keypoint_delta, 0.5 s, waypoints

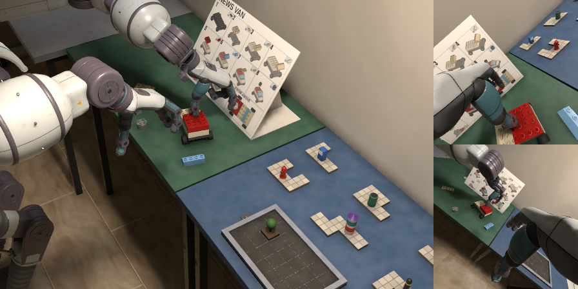R -153 857 966, 0 100 0, 75 0 66, 119, tips 21 -14 152, 30 130 154, 6 130 155. L 7 1014 1273, -3 100 0, -95 -3 -31, 59, tips 23 -4 154, 21 -113 155, 9 -54 92. Camera 1103, 1 67 74, 100 -2 0

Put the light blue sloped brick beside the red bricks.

R501500500499501500499501500t500500500i500500500 L481471463507503504507497504t498500500i500500500m500500500
